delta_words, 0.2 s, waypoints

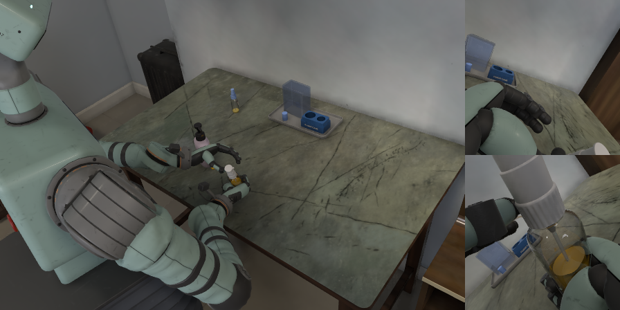R -102 805 880, -11 7 99, 99 13 10, 0, tips -18 19 86, 20 31 66, 5 25 65. L -102 729 836, 80 31 -51, -54 0 -84, 31, tips 14 -19 100, 17 -63 105, 3 -63 105. Base. Camera 887, -9 64 76, 99 14 0

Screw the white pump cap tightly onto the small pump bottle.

R left 1 down 1 away 4 tipnear 2 open 1t501500500i500501495m499500496 L right 1 near 3 tipaway 0 open 15t499515502i500500500m500501500 B500500500
